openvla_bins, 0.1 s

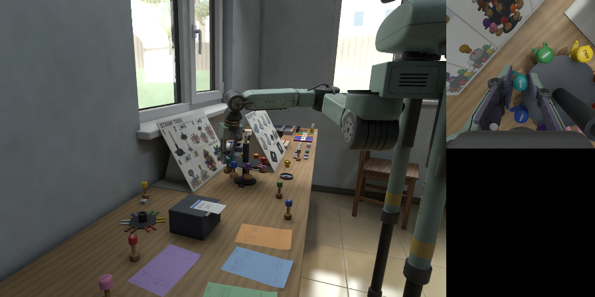R 19 33 1149, -10 87 49, 92 -10 37, 27. Base. Camera 436, 0 -97 -25

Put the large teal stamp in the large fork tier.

128 128 128 128 128 128 73 128 128 128
